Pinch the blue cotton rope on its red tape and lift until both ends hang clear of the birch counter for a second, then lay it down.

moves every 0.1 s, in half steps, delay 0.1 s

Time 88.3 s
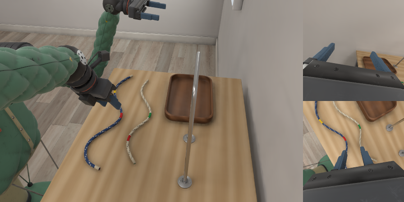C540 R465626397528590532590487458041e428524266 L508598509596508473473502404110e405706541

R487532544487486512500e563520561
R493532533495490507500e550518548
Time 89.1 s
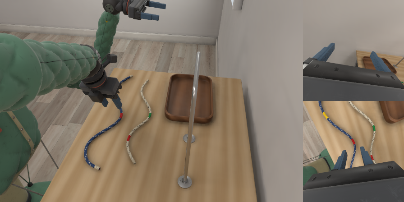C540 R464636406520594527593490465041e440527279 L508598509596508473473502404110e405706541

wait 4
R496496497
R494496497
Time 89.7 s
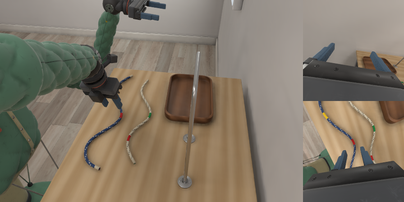C540 R464636406520594527593490465041e439527279 L508598509596508473473502404110e405706541

hold
hold
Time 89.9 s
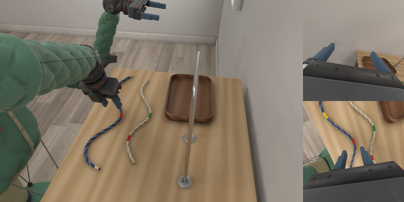C540 R464636406520594527593490465041e439527279 L508598509596508473473502404110e405706541

R498500500
R502518502500498500500
R507540507e530520524
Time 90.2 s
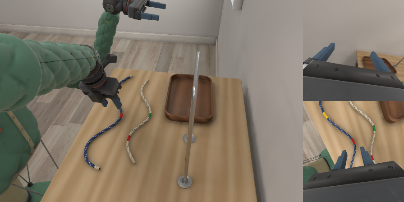C540 R464636406520594527593490465041e441528280 L508598509596508473473502404110e405706541

R510554510e536522536
R510556512500500500485e537524538
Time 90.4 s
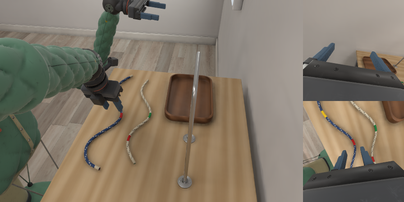C540 R465644408520594527594490466041e444530283 L508598509596508473473502404110e405706541

R508550510e536524534 L496496499
R507538507e529522528
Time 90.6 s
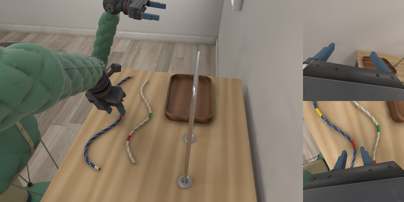C540 R467650409519594527594491466026e447532287 L508598509596508473473502404110e405706541

R503524505e520516520
R500510502e514512511
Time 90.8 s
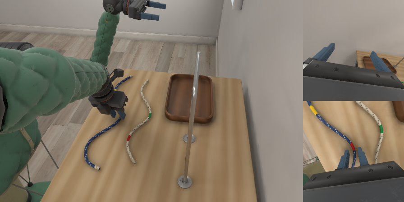C540 R467653410519594527594491466026e449533289 L508598509596508473473502404110e405706541

R498502500e511508506
R498500500
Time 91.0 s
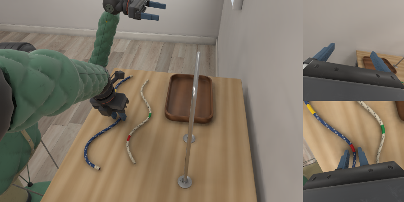C540 R467654410519594527594490466026e449533289 L508598509596508473473502404110e405706541

hold
R498500500500500500474
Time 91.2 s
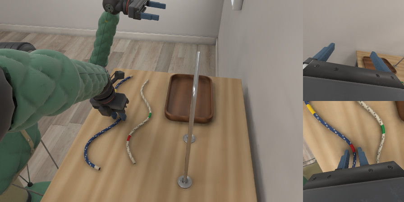C540 R467654410519594527594491466026e449533289 L508598509596508473473502404110e405706541

hold
hold
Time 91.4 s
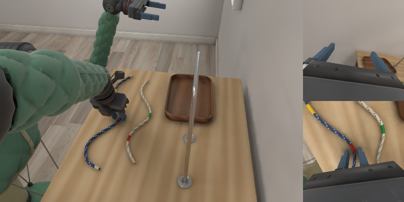C540 R467654410519594527594491466008e449533289 L508598509596508473473502404110e405706541

hold
hold
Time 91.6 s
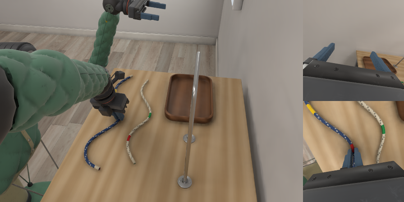C540 R467654410519594527594491466008e449533289 L508598509596508473473502404110e405706541

hold
R498484498
R499466496
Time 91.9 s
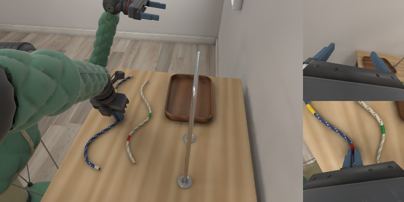C540 R468653410519594527594491466008e449533289 L508598509596508473473502404110e405706541

R500442492e480488478
R498424487e471482470
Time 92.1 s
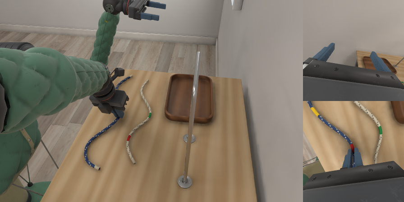C540 R468645409520594527594490466008e446531286 L508598509596508473473502404110e405706541

R497408485e467484459
R499398484e466488455
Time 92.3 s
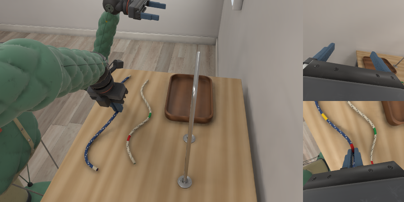C540 R468638408520594527594490466008e442528281 L508598509596508473473502404110e405706541

R500392482e464490454
R500394482e467490461
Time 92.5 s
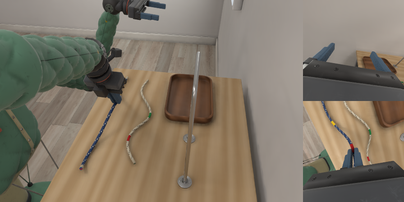C540 R468626406520594527594490466008e436526275 L508598509596508473473502404110e405706541

R499394484e468492465
R499394484e487512463
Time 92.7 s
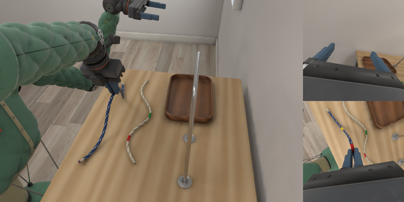C540 R468614404520594528594490466008e432524271 L508598509596508473473502404110e405706541

R499394484e501526462
R501394484e510532467
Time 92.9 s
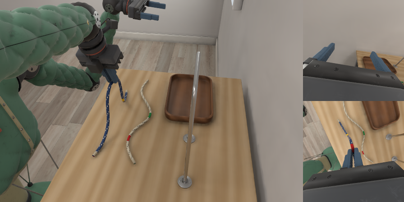C540 R468600402520594527594490466008e431527266 L508598509596508473473502404110e405706541

R498394487e511528478
R498398491e516526489
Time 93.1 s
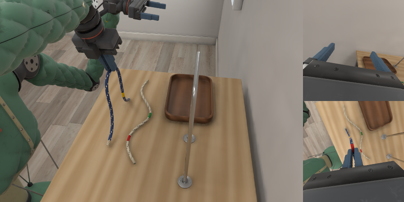C540 R468591401519594528594491466008e431529263 L508598509596508473473502404110e405706541

R497406493e522524494
R499420494e527526499
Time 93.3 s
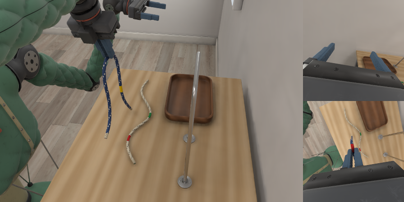C540 R468578400519594527594490466008e432532261 L508598509596508473473502404110e405706541

R499444496e532530504
R498462498e523520509
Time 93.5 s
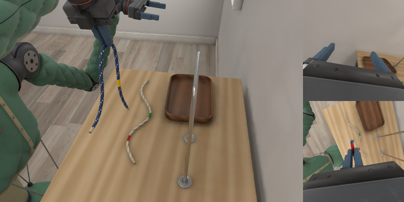C540 R468573400519594527594491466008e435534261 L508598509596508473473502404110e405706541

R498478500
hold
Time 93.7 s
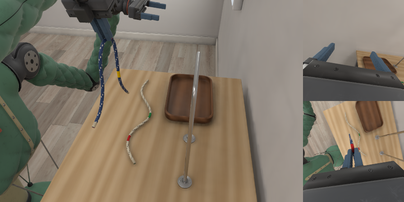C540 R468572400519594527594491466008e435535262 L508598509596508473473502404110e405706541

hold
hold
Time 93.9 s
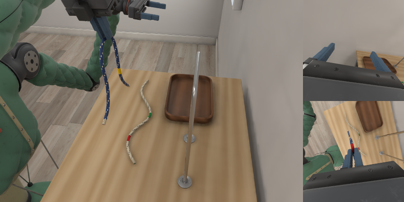C540 R468572400519594527594491466008e435535262 L508598509596508473473502404110e405706541

hold
hold
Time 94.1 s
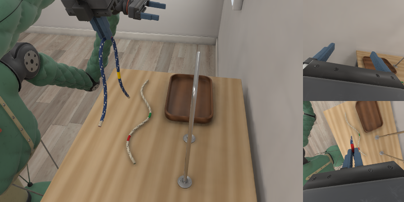C540 R468572400519594527594491466008e435535262 L508598509596508473473502404110e405706541

hold
hold
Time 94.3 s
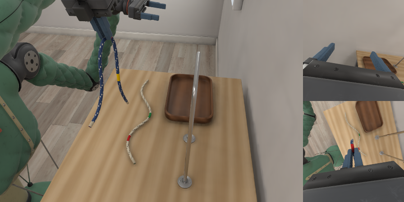C540 R468572400519594527594491466008e435535262 L508598509596508473473502404110e405706541

hold
hold
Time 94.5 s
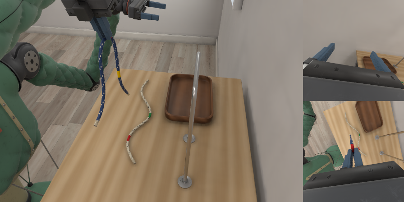C540 R468572400519594527594491466008e435535262 L508598509596508473473502404110e405706541

hold
hold
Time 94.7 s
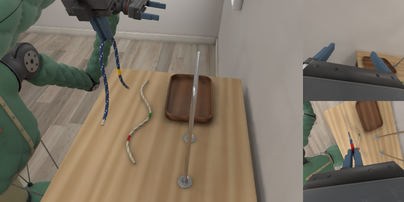C540 R468572400519594527594491466008e435535262 L508598509596508473473502404110e405706541

hold
hold
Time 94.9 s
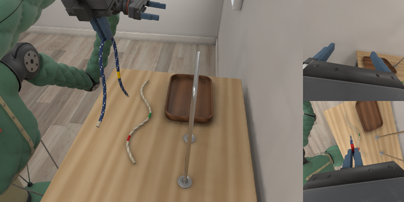C540 R468572400519594527594491466008e435535262 L508598509596508473473502404110e405706541

hold
hold
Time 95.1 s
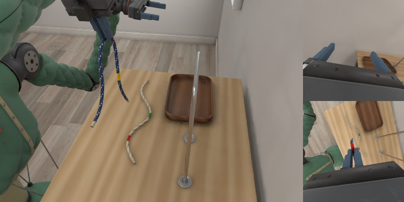C540 R468572400519594527594491466008e435535262 L508598509596508473473502404110e405706541

hold
hold
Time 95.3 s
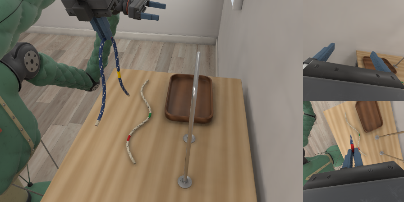C540 R468572400519594527594491466008e435535262 L508598509596508473473502404110e405706541

hold
hold
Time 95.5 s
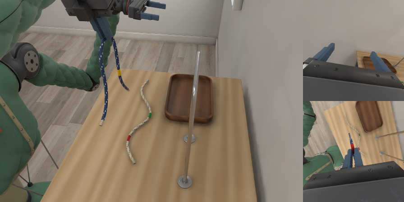C540 R468572400519594527594491466008e435535262 L508598509596508473473502404110e405706541

hold
hold
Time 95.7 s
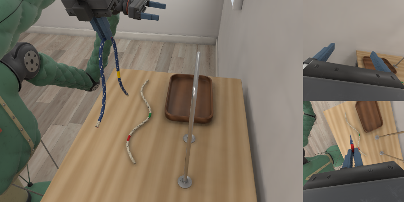C540 R468572400519594527594491466008e435535262 L508598509596508473473502404110e405706541

hold
hold
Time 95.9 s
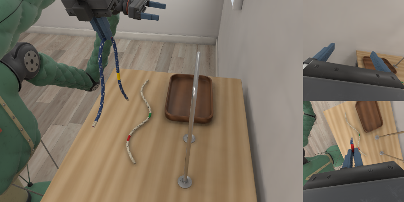C540 R468572400519594527594491466008e435535262 L508598509596508473473502404110e405706541

hold
hold
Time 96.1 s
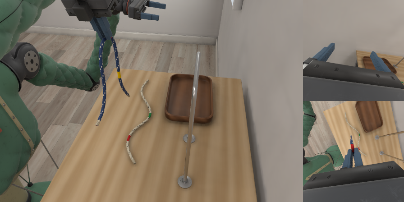C540 R468572400519594527594491466008e435535262 L508598509596508473473502404110e405706541

hold
hold
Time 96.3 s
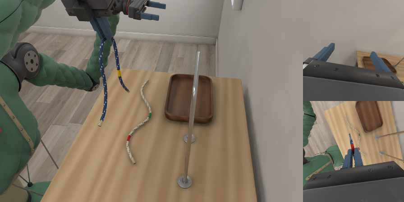C540 R468572400519594527594491466008e435535262 L508598509596508473473502404110e405706541

hold
hold
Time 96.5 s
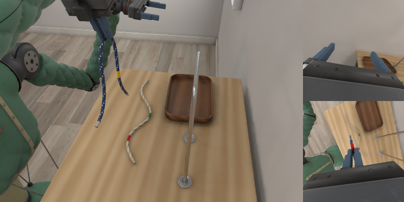C540 R468572400519594527594491466008e435535262 L508598509596508473473502404110e405706541

hold
hold
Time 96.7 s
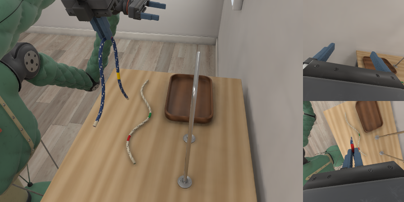C540 R468572400519594527594491466008e435535262 L508598509596508473473502404110e405706541

hold
hold
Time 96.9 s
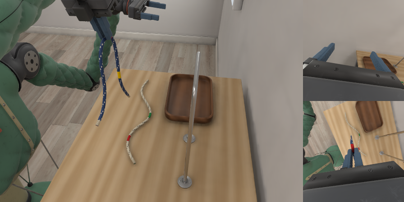C540 R468572400519594527594491466008e435535262 L508598509596508473473502404110e405706541

hold
R496514497498498498500
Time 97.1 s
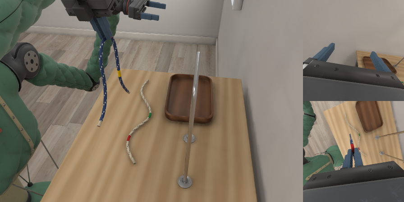C540 R468572400520594527594490466008e435535262 L508598509596508473473502404110e405706541

R497534495498494498500
R499554496500492500500e524530494
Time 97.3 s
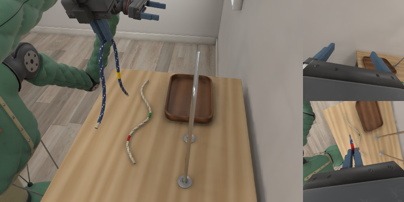C540 R468575400520594527594489468008e437536261 L508598509596508473473502404110e405706541

R498570498502490500500e528538493
R498582500500486500500e532544494
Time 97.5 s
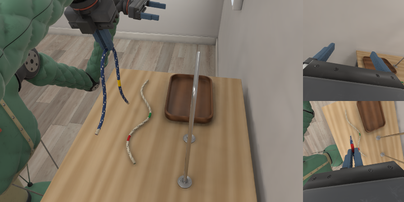C540 R468583400519594528595490471008e439540260 L508598509596508473473502404110e405706541

R496594499500486500500e536552495
R496594499500490500500e533548496
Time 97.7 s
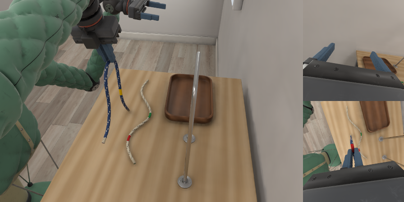C540 R468597400517594529597490478008e442545259 L508598509596508473473502404110e405706541

R496596497500492500500e533548498
R498594498e531544500
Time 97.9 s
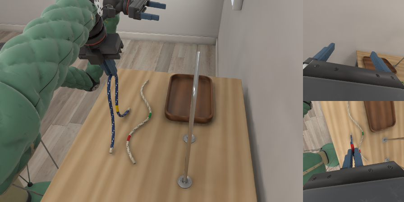C540 R468605400516594529597490480008e445550258 L508598509596508473473502404110e405706541

R498594498e530544502
R498594498e530544504
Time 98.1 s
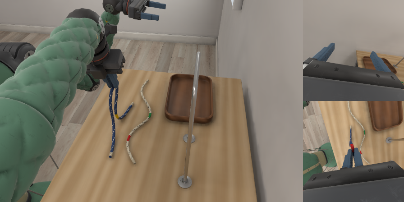C540 R468618400516594529598490480008e448554259 L508598509596508473473502404110e405706541

R496596497e531546508
R498594498e531548506
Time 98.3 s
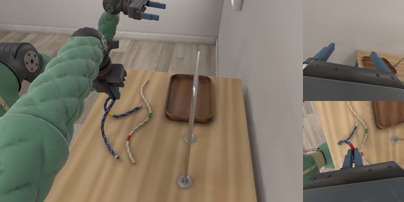C540 R468629400516594529598490480008e451558259 L508598509596508473473502404110e405706541

R498592498e531548508
R498584498e529546510
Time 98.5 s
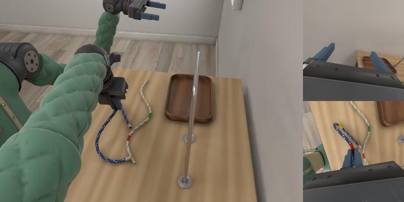C540 R469640400516594529598490480008e454563260 L508598509596508473473502404110e405706541

R496572497e525540509
R498560498e521534508
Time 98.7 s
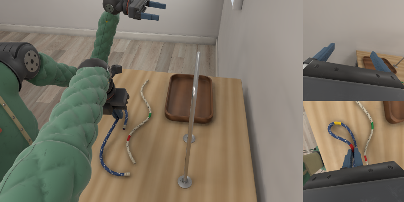C540 R469646400516594529598490480008e456567260 L508598509596508473473502404110e405706541

R498544498e515526505
R496530499
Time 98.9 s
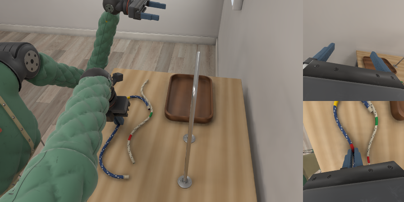C540 R469652399516594529598490480008e457569261 L508598509596508473473502404110e405706541

R496516499
R498504498
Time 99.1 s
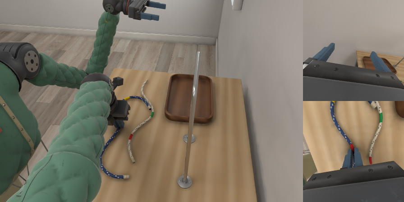C540 R469653400516594529598490480008e458571261 L508598509596508473473502404110e405706541

hold
R498498498
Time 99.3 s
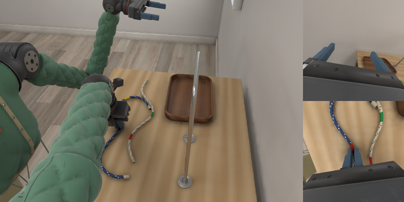C540 R469654399516594529598490480008e458571261 L508598509596508473473502404110e405706541

hold
R498498500500500500523
hold
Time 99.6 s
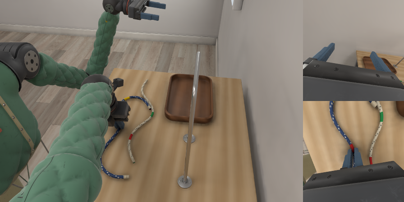C540 R469654400516594529598490480010e458571261 L508598509596508473473502404110e405706541

hold
hold
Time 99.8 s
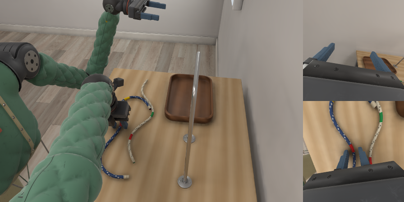C540 R469654400516594529598490480030e458571261 L508598509596508473473502404110e405706541

R496496499500500498508
R496484497
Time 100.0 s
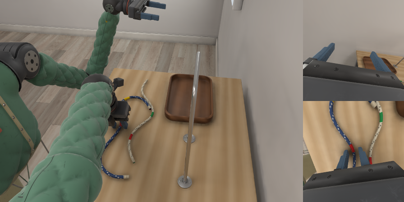C540 R469653399516594529597489480038e458571261 L508598509596508473473502404110e405706541

R496466497500500500539
R494446491
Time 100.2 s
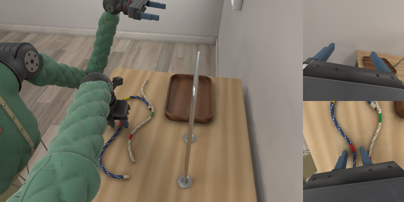C540 R469650399516594529597489480059e457569261 L508598509596508473473502404110e405706541

R491432486500500500540e477472483
R486424479500500500533e470468476
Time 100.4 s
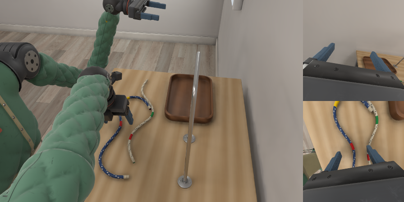C540 R468643398516594529597489480098e454566258 L508598509596508473473502404110e405706541

R483424474e467472471
R483428472e469478473
